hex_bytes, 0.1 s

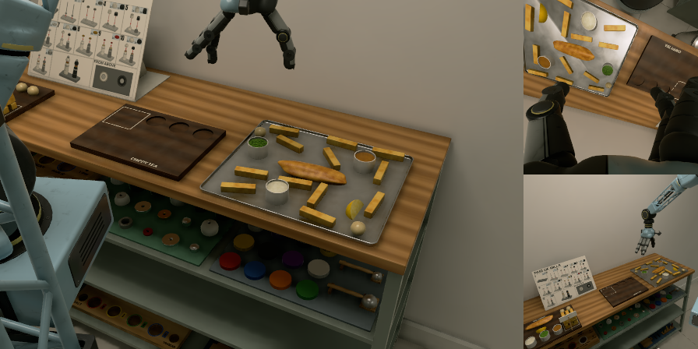R -23 457 1045, 0 100 0, -99 0 15, 146, tips 0 -86 176, 30 123 158, 0 83 179, -30 123 158. Camera 1600, 0 60 80, 100 -1 0

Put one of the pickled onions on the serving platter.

79E7FF7EE7E77F291B28E80081A7F48008008008007DF7F4800800800
